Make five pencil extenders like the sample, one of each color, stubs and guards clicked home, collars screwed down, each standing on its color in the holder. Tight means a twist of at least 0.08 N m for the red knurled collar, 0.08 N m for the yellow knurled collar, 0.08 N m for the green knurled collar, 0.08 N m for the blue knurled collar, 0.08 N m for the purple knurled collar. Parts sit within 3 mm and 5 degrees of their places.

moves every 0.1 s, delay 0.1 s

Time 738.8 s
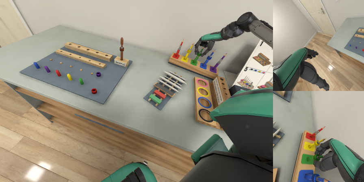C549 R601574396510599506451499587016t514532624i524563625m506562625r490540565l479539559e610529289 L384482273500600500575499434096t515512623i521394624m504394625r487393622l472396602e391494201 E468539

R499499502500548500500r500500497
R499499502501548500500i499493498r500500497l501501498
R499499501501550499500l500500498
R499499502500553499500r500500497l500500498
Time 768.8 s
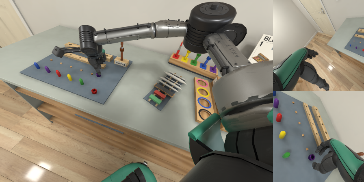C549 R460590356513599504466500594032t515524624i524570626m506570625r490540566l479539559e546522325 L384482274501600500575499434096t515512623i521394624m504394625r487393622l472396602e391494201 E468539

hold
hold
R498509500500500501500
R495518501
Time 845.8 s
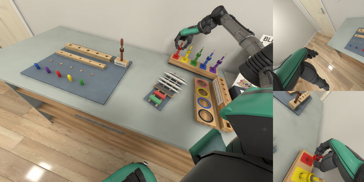C549 R575574410507599515417497556018t515530625i524562626m506563626r490540566l479539559e594535308 L384483274500600500575499434096t515512623i521394624m504394625r487393622l472396602e390494200 E468539

R499501500499538501500t501505499i499498499m500498499r500500499
R498501500500545501500t502509497i499496498m500496498r500500497l501501498
R498500501500546501500t502512496i499494498m499494497
R498500501500547501500m499493497r500500497l501501497
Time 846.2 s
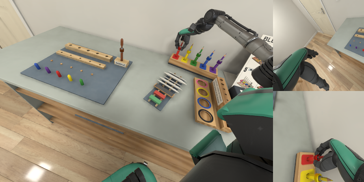C549 R574574410513599507463498593015t515532624i524561625m507563625r490540564l479539558e600534303 L384483274500600500575499434096t515512623i521394624m504394625r487393622l472396602e390494201 E468539

R499499501500551501500r500500497
R499499501500555500500l500500498e480500519
R499499502500559500500r500500497l500500498
R500498502500560500500l500500498
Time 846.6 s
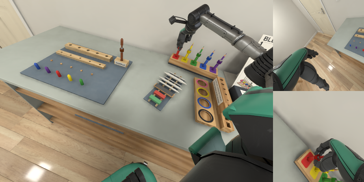C549 R574574410512599497539499592015t515532624i524561625m506563625r490540561l479540555e593534310 L384482274500600500575499434096t515512623i521394624m504394625r487393622l472396602e390494201 E468539

R499498501500555500500
R499498500500548500500r500501497l500501498
R500498499499542500500
R499498498499527500500
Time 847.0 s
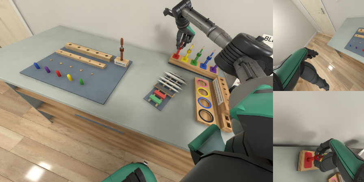C549 R574574410505599490590500544015t515532624i524561625m506563625r490541558l478541553e572534321 L384482274500600500575500434096t515512623i521394624m504394625r487393622l472396602e390494200 E468539

R498499498499511500500r500501498l500501498
R500499498t500508498i499496499
Rt500507498i499497499m500494498r499501499
Rt500506498m500495498
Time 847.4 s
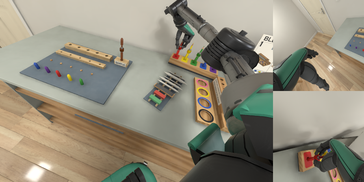C549 R574574410504599489594500535015t515532624i524561625m506563625r490542556l478542551e567534323 L384482274500600500575500434096t515512623i521394624m504394625r487393622l472396602e390494200 E468539

Rt500503500i500499500m500498500r500500501
R499499499500496500500t500500499i501500500m500501500r501500500l500500501
R499499499500481500500t500499500i500501500m500501500e529499490
R500500498500465499500t500498500i500502500m500502500
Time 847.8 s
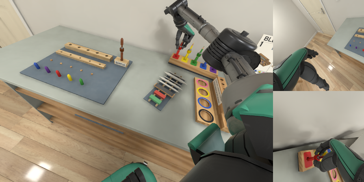C549 R574574410506599489589499546017t515531624i525562625m506564626r491542556l478542551e573534321 L384483274501600500575499434096t515512623i521394624m504394625r487393622l472396602e391494200 E468539

R501500497500454499500m500501500
R500501497500446499500
R500500498500441499500
R500500498499441500500t500499500i500502500r499500503l500500501
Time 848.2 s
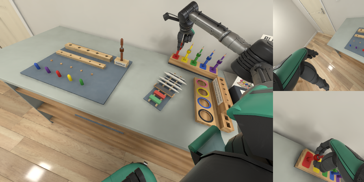C549 R574575410514599498534497594020t515530624i524563625m506565626r491542556l478542552e593535309 L384483274501600500575499434096t515512623i521394624m504394625r487393622l472396602e390494200 E468539

R501499498500443500500r499499504l501497503
R502499499500447500500l501498504
R503499499500451500500t500499500r500497504l500499502
R502498500500453501500r500498503l500500502
